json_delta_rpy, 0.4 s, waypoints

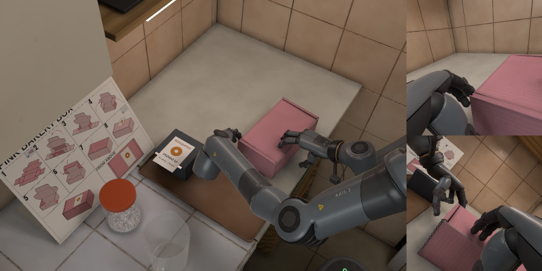R 430 80 968, 44 9 -90, 89 13 45, 70, tips 17 3 123, 28 90 124, 6 90 125, -13 41 67. L 563 180 941, -14 -55 -82, -83 52 -20, 60, tips 16 -9 123, 27 -84 124, 6 -85 124, -13 -40 66. Base. Camera 31 783 1995, 48 -41 -78, -65 -76 1

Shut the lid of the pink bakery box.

{"right": {"position": {"x": -0.5, "y": -0.2, "z": 8.6}, "rotation": {"roll": 0.0, "pitch": 0.2, "yaw": 0.0}, "grip": 0.72, "thumb": {"thumb_x": 0.1, "thumb_y": 0.1, "thumb_z": 0.0}, "index": {"index_x": 0.3, "index_y": 0.3, "index_z": 0.1}, "middle": {"middle_x": 0.0, "middle_y": -0.3, "middle_z": 0.0}, "ring": {"ring_x": 0.0, "ring_y": 0.0, "ring_z": 0.1}}, "left": {"position": {"x": -0.1, "y": 0.1, "z": -0.1}, "thumb": {"thumb_x": 0.1, "thumb_y": 0.1, "thumb_z": 0.0}, "index": {"index_x": -0.2, "index_y": 0.1, "index_z": 0.0}, "middle": {"middle_x": 0.0, "middle_y": 0.5, "middle_z": 0.0}, "ring": {"ring_x": -0.1, "ring_y": 0.0, "ring_z": -0.1}}}
